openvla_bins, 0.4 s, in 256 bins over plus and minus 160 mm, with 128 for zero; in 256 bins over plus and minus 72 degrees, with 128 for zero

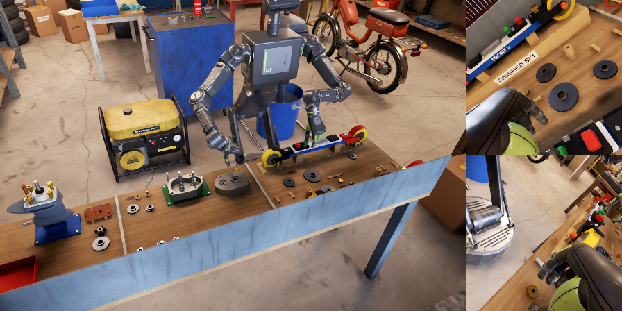R -2 29 1569, -1 77 64, 81 -37 46, 35, tips 15 21 125, 21 72 125, 4 72 125, -13 73 122, -27 74 109. L 380 -66 1607, -9 74 67, -38 -65 66, 22, tips 15 -21 124, 15 -73 126, 6 -43 74, -10 -40 66, -21 -39 59. Base. Camera 1089, 1 -77 -64

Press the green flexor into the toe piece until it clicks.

128 128 128 128 128 128 95 128 128 128 128 128 128 128 128 128 128 128 128 128 128 128 128 133 132 128 128 128 61 128 128 128 128 128 128 128 128 128 128 128 128 128 128 128 128 128 128
